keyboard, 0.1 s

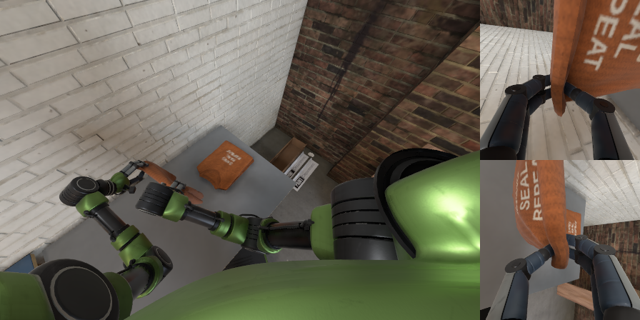R -253 635 249, 2 72 69, 39 -65 65, 4, tips 0 -10 143, 12 12 146, -12 11 146. L -435 636 359, 45 31 84, -16 95 -26, 4, tips 0 10 143, 12 -12 146, -12 -10 146. Base. Head -15 58. Camera 1033, 0 85 53, 100 0 0

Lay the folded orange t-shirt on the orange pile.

R> x4 L> x4 B 1 0 -1.9
